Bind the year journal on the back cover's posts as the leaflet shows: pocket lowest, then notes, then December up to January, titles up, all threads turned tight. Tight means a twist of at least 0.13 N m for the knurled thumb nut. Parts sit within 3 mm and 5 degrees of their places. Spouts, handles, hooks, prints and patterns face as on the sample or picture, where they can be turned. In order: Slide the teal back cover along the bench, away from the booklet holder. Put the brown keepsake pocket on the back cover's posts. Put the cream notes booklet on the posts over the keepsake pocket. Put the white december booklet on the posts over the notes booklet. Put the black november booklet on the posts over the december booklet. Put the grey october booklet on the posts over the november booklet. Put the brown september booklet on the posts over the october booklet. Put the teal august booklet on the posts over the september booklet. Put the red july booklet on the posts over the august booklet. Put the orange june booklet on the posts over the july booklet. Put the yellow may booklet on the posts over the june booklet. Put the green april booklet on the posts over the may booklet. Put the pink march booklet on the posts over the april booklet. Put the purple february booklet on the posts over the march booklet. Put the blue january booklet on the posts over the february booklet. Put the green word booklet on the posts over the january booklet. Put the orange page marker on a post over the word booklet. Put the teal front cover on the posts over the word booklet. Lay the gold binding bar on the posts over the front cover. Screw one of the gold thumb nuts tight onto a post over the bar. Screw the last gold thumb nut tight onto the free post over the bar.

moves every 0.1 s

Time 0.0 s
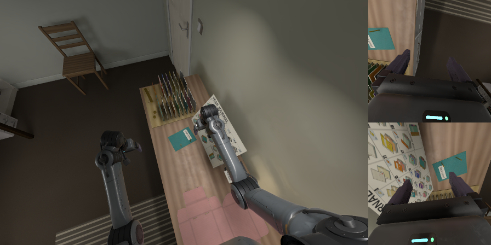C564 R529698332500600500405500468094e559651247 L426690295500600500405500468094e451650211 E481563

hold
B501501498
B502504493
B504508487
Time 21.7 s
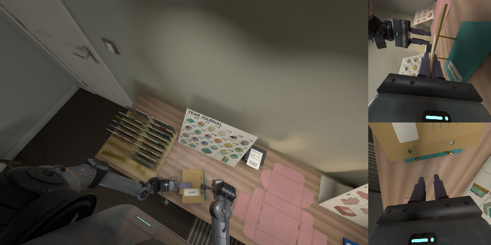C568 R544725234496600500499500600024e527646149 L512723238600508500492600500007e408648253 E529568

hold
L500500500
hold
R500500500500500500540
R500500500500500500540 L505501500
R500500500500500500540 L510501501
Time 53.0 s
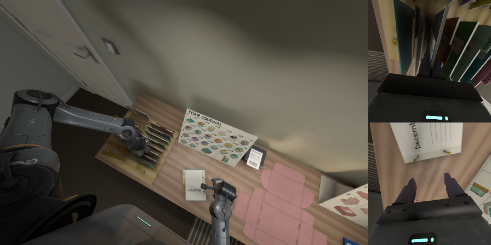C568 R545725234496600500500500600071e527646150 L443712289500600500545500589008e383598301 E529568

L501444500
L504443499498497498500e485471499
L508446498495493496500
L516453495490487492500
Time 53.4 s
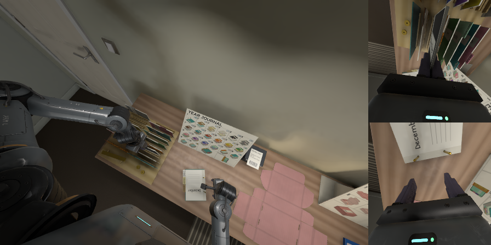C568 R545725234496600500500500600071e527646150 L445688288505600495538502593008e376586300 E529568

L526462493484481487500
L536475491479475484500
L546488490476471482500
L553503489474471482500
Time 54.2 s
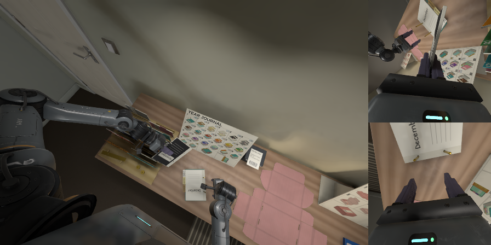C568 R545725234496600500500500600071e527647150 L486687278567564463481563575008e379594299 E529568

L538526474478476488500
L527529465479476490500
L520530459480476491500
L516531454481476491500
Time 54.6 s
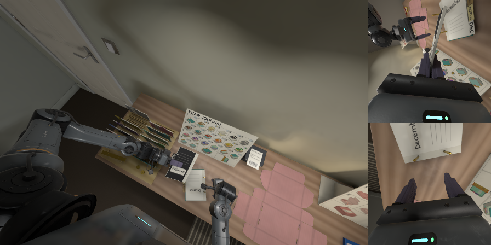C568 R545725234496600500500500600071e527647150 L498700262587542474471586542008e384613292 E529568

L515531454481477491500
L514531454482479491500
L514530457483481490500e520547447
L515528465486484489500e525542448
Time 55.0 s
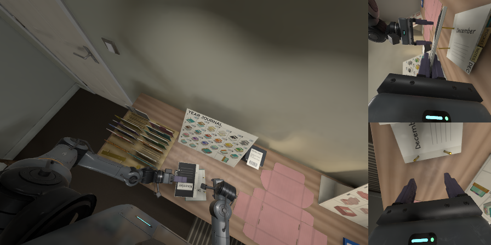C568 R545725234496600500500500600071e527647150 L504713244597524492477597509008e390634271 E529568

L517526474490489489500
L517522485495494491500
L516517494498497492500
L512512499499499495500
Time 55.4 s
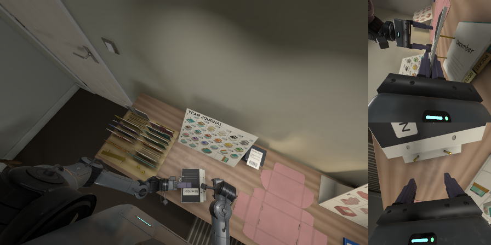C568 R545725234496600500500500600071e527646150 L512721238600510499490600500008e403646254 E529568

L507507499500500497500
L503503500
hold
L500500500
hold
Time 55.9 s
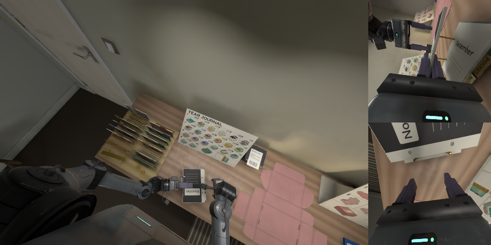C568 R545725234496600500500500600071e527646150 L513722238600508499492600500008e407648251 E529568

R500500500500501500460 L501500500
R500500500500501500460 L505501500
R500500500500500500460 L510502500500499500500
R500500500500499500460 L511502500
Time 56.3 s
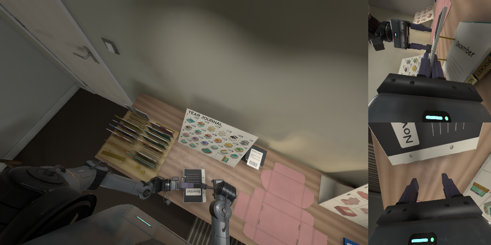C568 R545725234496600500501500600053e527646150 L515723238600508500492600500008e408648251 E529568

R500500500500500500471 L508502500
L504503500
L501505500
L500506500
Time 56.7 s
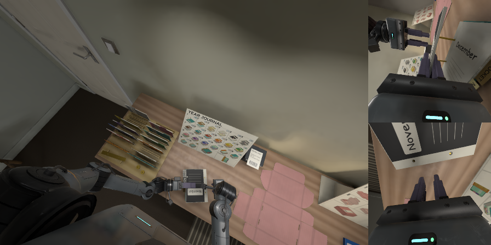C568 R545725234496600500501500600024e527647150 L517724238600508500492600500008e411649249 E529568

L500508500
L501511500500500504500
L501514500500500507500
L501514501500500508500
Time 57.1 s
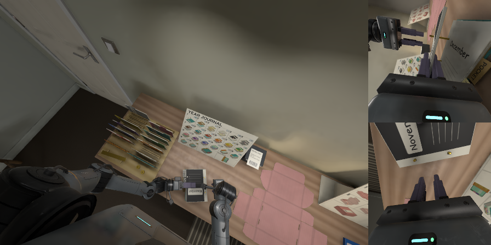C568 R545725234496600500501500600024e527646150 L517729238599513500487599500008e413650249 E529568

L501515500500500508500
L500516499500500505500
L500517499
L500511499
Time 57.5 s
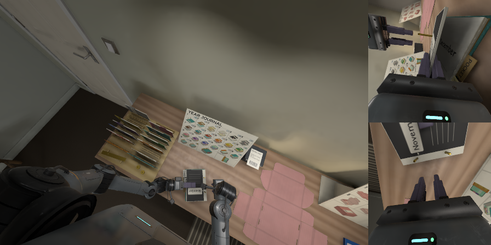C568 R545725234496600500501500600024e527647150 L518736238598521500479598500008e416651247 E529568

hold
hold
hold
L500500500500500500512
hold
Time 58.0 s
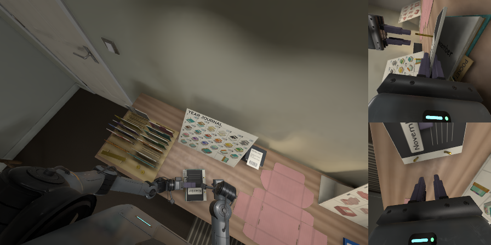C568 R545725234496600500501500600024e527646150 L518737238598521500479598500008e417651247 E529568

hold
hold
L499500500
L495500501
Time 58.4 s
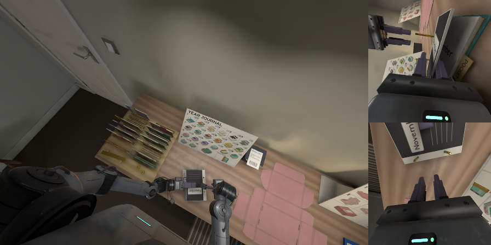C568 R545725234496600500501500600024e527646150 L518737238598521500479598500020e417651246 E529568

L489500501
L479500500
L471499500e483495504
L465498500
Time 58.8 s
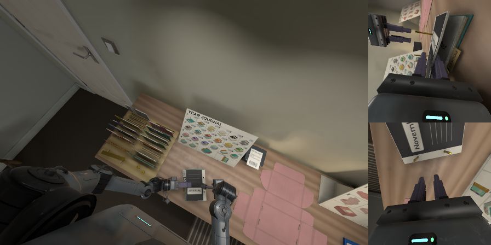C568 R545725234496600500501500600024e527646150 L509737238598521500479598500020e411649248 E529568

R500500500 L464493502502500500500
L469482504504501499500
L476471508506502499500
L485459513509502499500
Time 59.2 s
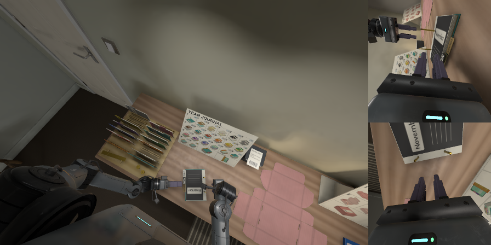C568 R545725234496600500501500600024e527646150 L495730240598521500480598506020e397644254 E529568

L491450515511502498500e468474534
L493448517512503498500e472471536
L492451519512504500500
L487460526512506503500
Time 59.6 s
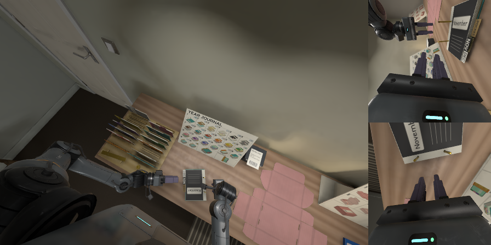C568 R545725234496600500501500600024e527646150 L491708248598520499481595524020e384630269 E529568

L482472532511509507500
L476483539510511511500
L471491544510512513500
L468496546511513514500
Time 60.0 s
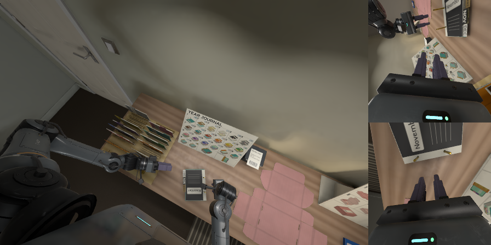C568 R545725234496600500501500600024e527646150 L481699264593536489472586543020e374610283 E529568

L468497547511514514500
L468497548511515514500
L467496548511515514500
L467496548512516514500
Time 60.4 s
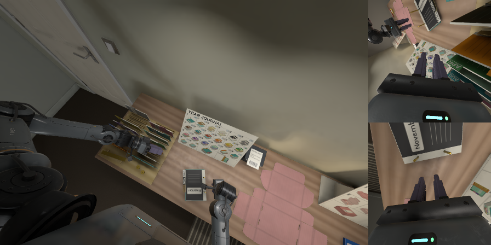C568 R545725234496600500501500600024e527646150 L466697286579558478466570563020e369593289 E529568

L467497548512516514500
L467496549512516513500e504483511
L466496548512517513500
L466496549512518513500
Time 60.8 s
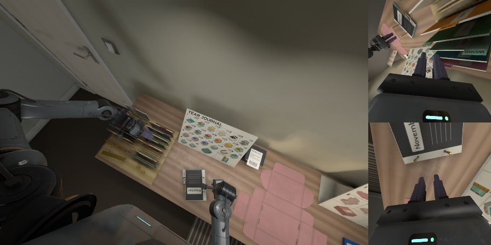C568 R545725234496600500501500600024e527646150 L451695307559576474473549583020e370585293 E529568

L467497549512518512500
L467496550512518512500
L467496550512519512500
L467497550513519512500
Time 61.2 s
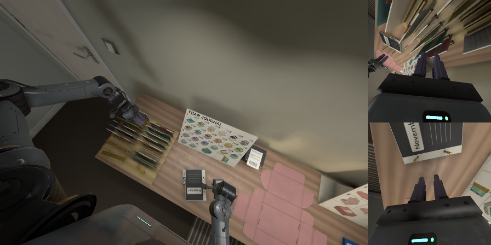C568 R545725234496600500501500600024e527646150 L436693329537590476491529595020e375584299 E529568

L467499550513520512500
L469507547514523513500
L473515543516526513500
L479525534515526512500e520505513
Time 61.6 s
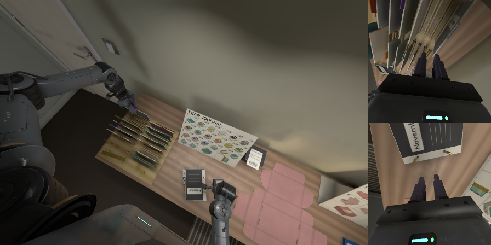C568 R545725234496600500501500600024e527647150 L422695350513598488521509597020e383585305 E529568

L484533525512523510500
L491536516509516507500
L496538507505509504500
L499538502502504502500
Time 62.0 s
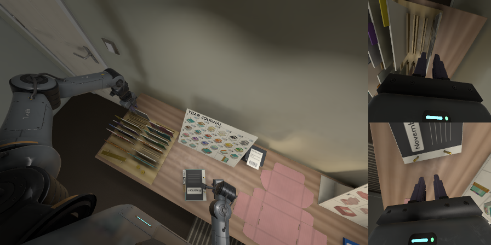C568 R545725234496600500501500600024e527646150 L417710357501600499544501590020e391591309 E529568

L501536501
L500532500
L500526499501500500500
L500518500
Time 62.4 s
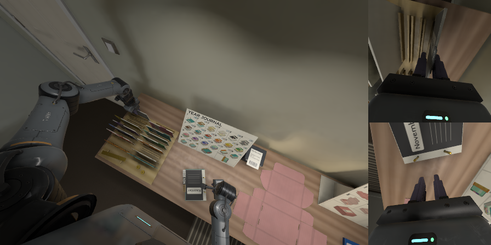C568 R545725234496600500501500600024e527647150 L417724358500600500545500589020e399600309 E529568

L501512500
hold
hold
hold
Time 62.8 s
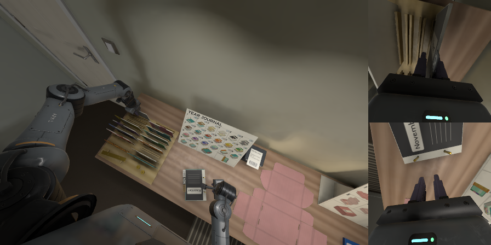C568 R545725234496600500501500600024e527646150 L417727358500600500545500589020e401602309 E529568

hold
L500500500500500500493
hold
hold
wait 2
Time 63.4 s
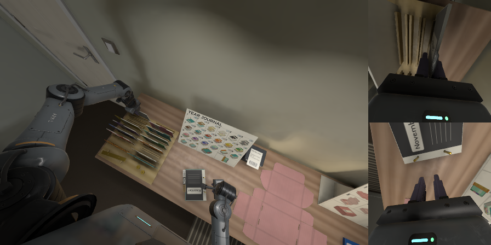C568 R545725234496600500501500600024e527646150 L417727358500600500545500589013e401602309 E529568

L500500500500500500495
hold
L500500500500500500497
hold
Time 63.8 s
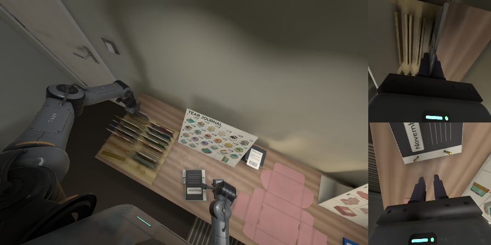C568 R545725234496600500501500600024e527646150 L417727358500600500545500589008e401602309 E529568

hold
L500499500
L500494500
L500485500
L499472501
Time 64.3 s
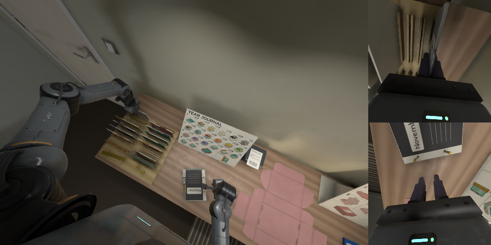C568 R545725234496600500501500600024e527646150 L417722357500600500545500589008e398600309 E529568

L500461501
L500450501
L500445499e474466495
L503445496498498499500
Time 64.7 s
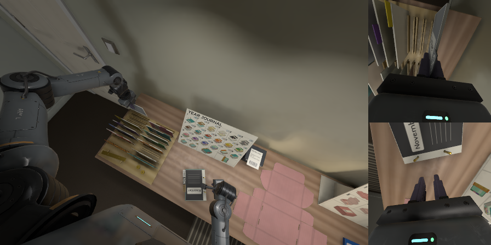C568 R545725234496600500501500600024e527646150 L417700357500600500544499590008e387587307 E529568

L508448492496496497500
L516456483493492494500
L524464474489487491500
L534473465486482488500
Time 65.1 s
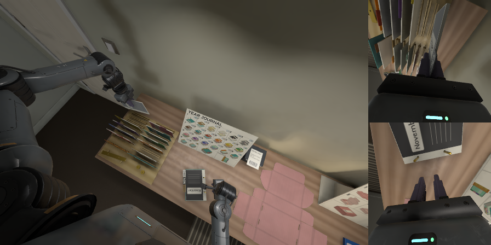C568 R545725234496600500501500600024e527646150 L426681349512599490530506595008e379579304 E529568

L540480459483480487500
L542489455483481488500
L543496456484482489500
L543503455485484490500e496504496
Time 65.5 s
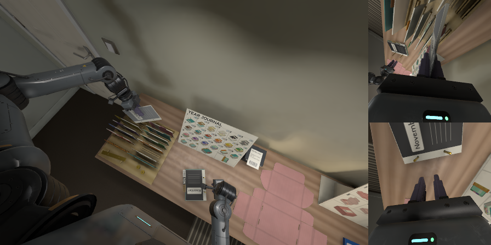C568 R545725234496600500501500600024e527646150 L444677330534590474506526596008e375579300 E529568

L543508455487486491500e497505496
L543511456488487492500e500510498
L542512455488487492500e501513498
L543511456488488492500e503514499
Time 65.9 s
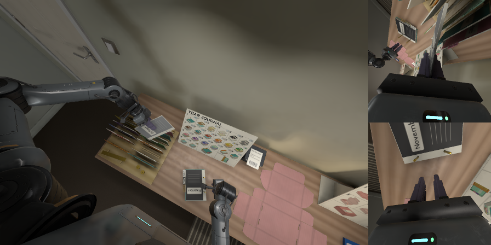C568 R545725234496600500501500600024e527646150 L462681310549580467491543590008e375583299 E529568

L542511456488488492500e505517500
L543511456488488491500e507519501
L542511456487488491500
L541512456487488492500
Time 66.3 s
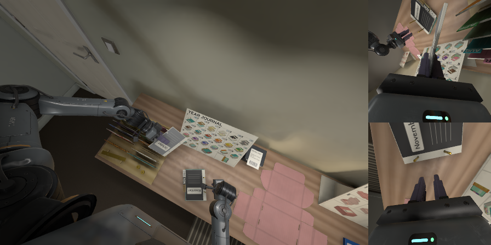C568 R545725234496600500501500600024e527646150 L481686291565567463483560578008e378590299 E529568

L539514456487487492500
L534517455486485492500
L528520455484483493500
L522525454483480493500
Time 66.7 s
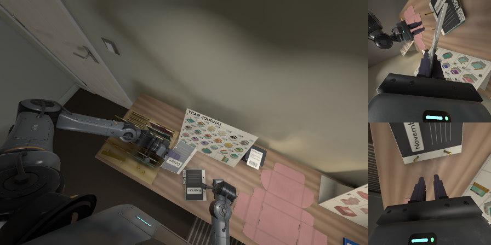C568 R545725234496600500501500600024e527646150 L495693272579551467474578557008e382604296 E529568

L518529454482478492500
L514531453481477492500e510546467
L513531454481477491500
L514530456482479490500
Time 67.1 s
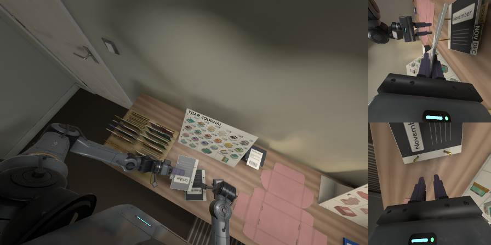C568 R545725234496600500501500600024e527647150 L501706252593533484471593523008e386624282 E529568

L514530458484481490500
L516529466487485489500
L517526474490490489500
L517521485494494491500
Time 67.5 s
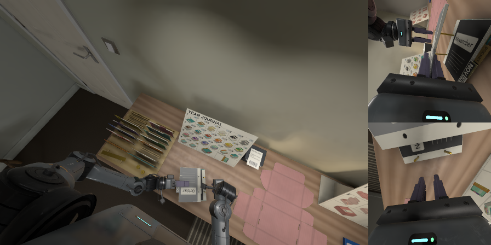C568 R545725234496600500501500600024e527646150 L508718239599515498485599501008e396642259 E529568

L515517493498497493500
L511512498500499495500
L507507500500500497500
L503504500
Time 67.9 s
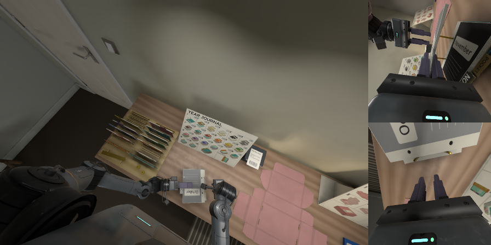C568 R545725234496600500501500600024e527646150 L513723238600508500492600500008e406647251 E529568

hold
hold
hold
L505500501
L510500501
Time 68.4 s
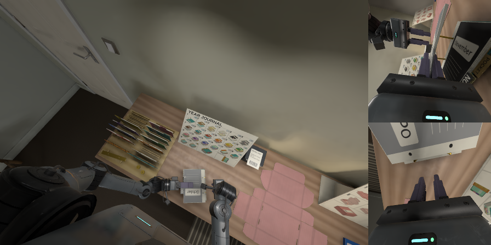C568 R545725234496600500501500600024e527646150 L514723238600508500492600500008e407648251 E529568

L511501501
L508502501
L505503501
L502504501
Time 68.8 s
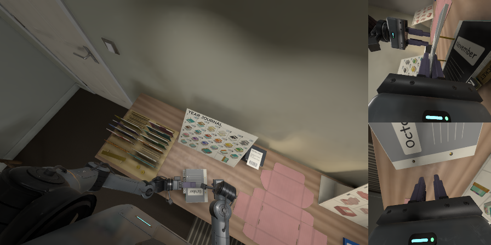C568 R545725234496600500501500600024e527646150 L517724239600508500492600500008e410649250 E529568

L500506500
L500508499
L501511499500499503500
L501513500500499507500
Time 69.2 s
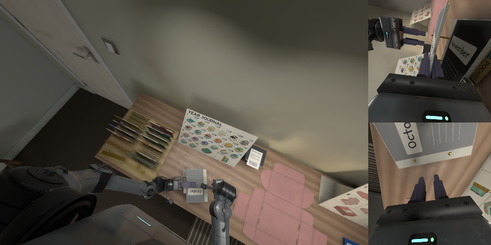C568 R545725234496600500501500600024e527646150 L517728239599512500488599500008e412650248 E529568

L500514501500500509500
L501514501500500508500
L501515500500500505500
L500515499
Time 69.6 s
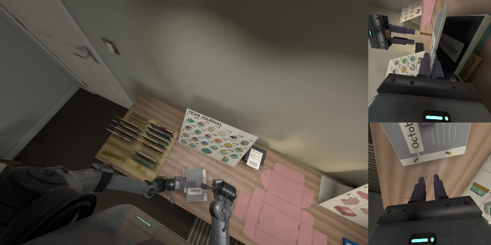C568 R545725234496600500501500600024e527646150 L518735239598521500479598500008e413650249 E529568

L500510500
hold
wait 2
L500500500500500500512
hold
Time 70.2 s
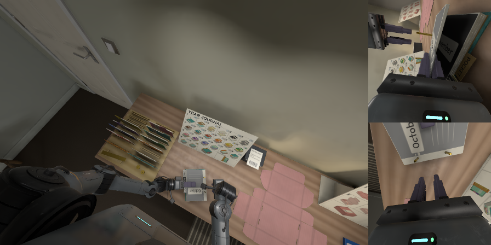C568 R545725234496600500501500600024e527646150 L518736239598521500479598500008e416651247 E529568

hold
hold
hold
hold
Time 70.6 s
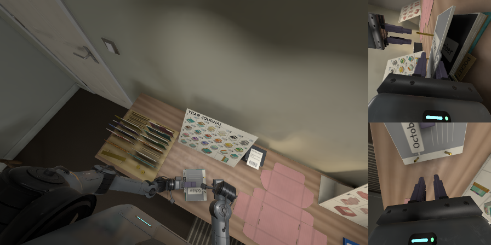C568 R545725234496600500501500600024e527646150 L518736239598521500479598500020e416651247 E529568

L497500500
L492500500e497499503
L484500500
L475500500
